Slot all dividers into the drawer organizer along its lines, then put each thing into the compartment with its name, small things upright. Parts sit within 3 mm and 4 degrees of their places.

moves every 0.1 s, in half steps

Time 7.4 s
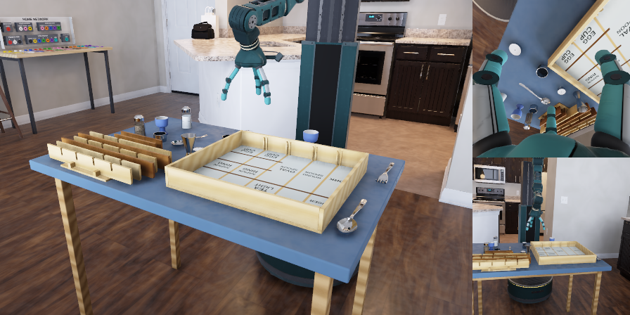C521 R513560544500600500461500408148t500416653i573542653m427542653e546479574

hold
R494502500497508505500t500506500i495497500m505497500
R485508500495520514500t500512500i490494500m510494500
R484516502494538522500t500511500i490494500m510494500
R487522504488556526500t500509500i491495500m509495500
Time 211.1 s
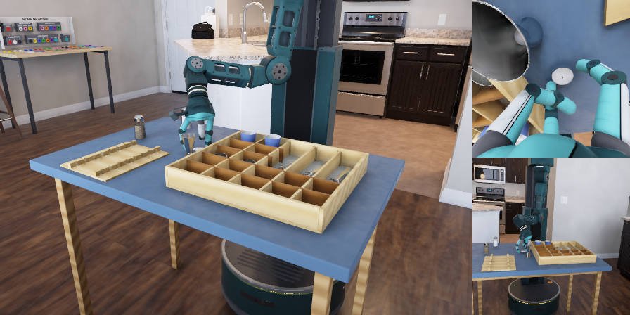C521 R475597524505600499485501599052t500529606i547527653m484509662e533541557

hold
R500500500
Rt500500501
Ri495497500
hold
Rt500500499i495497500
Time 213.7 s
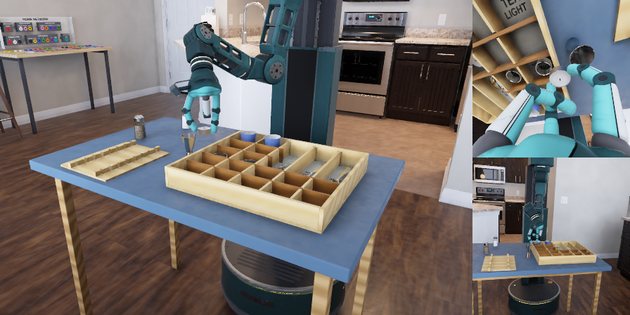C521 R480573497506600502484499599042t500529606i534519653m483510662e525539548

R481516370496498499500
R481520377496498501500
R482520389
R486524419497500503500
R492526448
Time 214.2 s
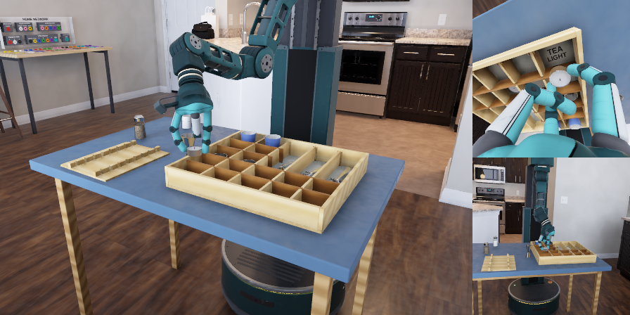C521 R476578467506600501483500599042t500529606i534519653m483510662e515532531

R496520478
R496508495
hold
hold
R499522502501498502500
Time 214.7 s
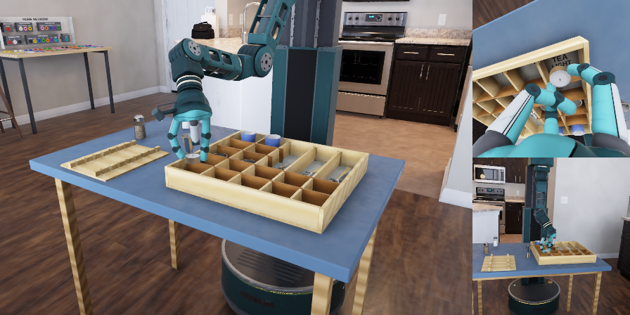C521 R476580464505600500483501599042t500529606i534519653m483510662e514531529

R499544502
R501554502
R500552500
R500542500
R500528500
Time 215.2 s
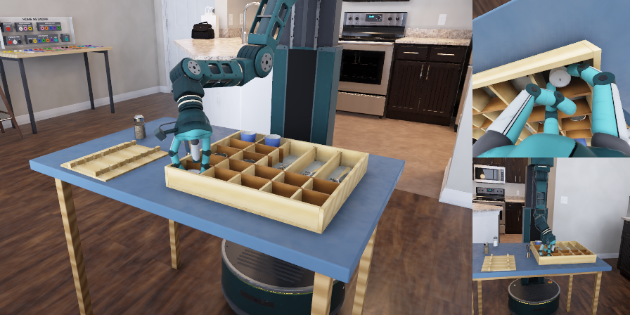C521 R475592464505600500482501598042t500529606i534519653m483510662e515531530

R500514500
hold
Rt500500501
hold
Ri504502500m501500500
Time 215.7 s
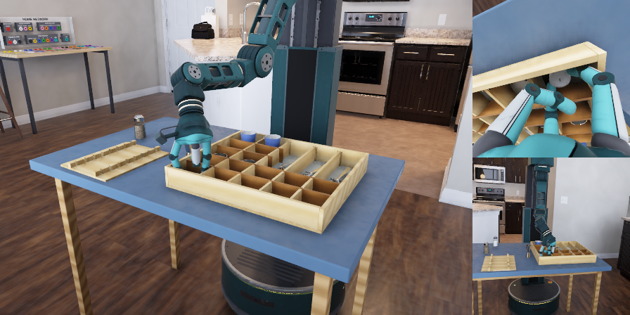C521 R476594464504600500482501598042t500529607i533519653m483510662e515531530

hold
Rt500500499i504503501
Ri505503501m501500500
hold
Rt500500501
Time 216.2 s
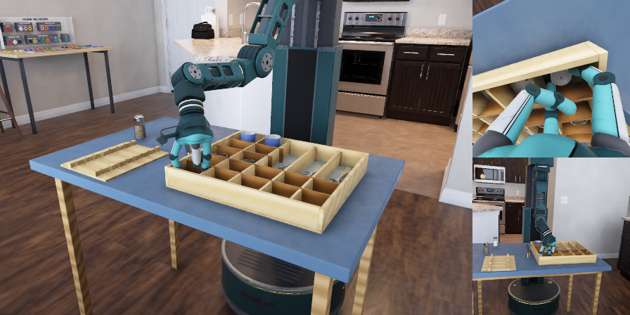C521 R476594464504600500482501598044t500529606i535520654m483510662e515531530

Ri503502499
Ri502501499
hold
Rt500500499i503502500
Ri504503500
Ri505503501
Rt500500501
R496496501t500500501i512507500
